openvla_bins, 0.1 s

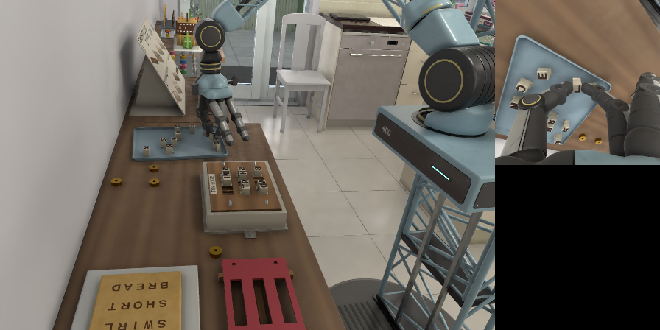R -103 -103 1196, 1 91 41, 66 30 -69, 12, tips 0 -20 176, 30 113 166, 0 16 178, -30 116 164. Base. Camera 545, 7 -87 -48

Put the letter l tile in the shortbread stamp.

130 121 116 127 144 138 0 128 128 128 128 128 128 128 128 128 128 126 128 128 128 128
